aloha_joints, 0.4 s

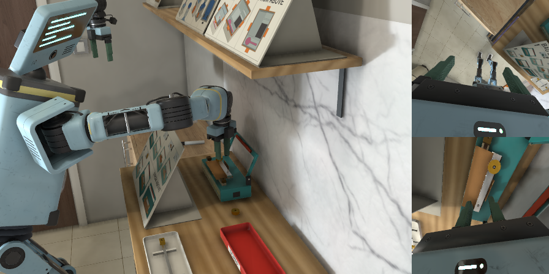R joints 125 45 -112 74 -78 79 112, 590 -358 134, 0 1 -100, 100 8 0, 36. L joints 148 34 -85 87 -61 115 -120, 451 193 456, 0 0 -100, 0 -100 0, 110. Torso joints 438. Base. Camera -401 -1426 799, 60 70 -38, 74 -67 -5
[2.581, 0.601, -1.487, 1.511, -1.057, 2.002, -2.095, 1.00, 2.177, 0.785, -1.962, 1.293, -1.353, 1.375, 1.946, 0.33, 0.438, 0.000, 0.000, 0.000]

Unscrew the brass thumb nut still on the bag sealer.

[2.581, 0.601, -1.487, 1.511, -1.056, 2.002, -2.094, 1.00, 2.145, 0.604, -1.954, 1.131, -1.310, 1.378, 2.520, 0.33, 0.438, 0.000, 0.000, 0.000]
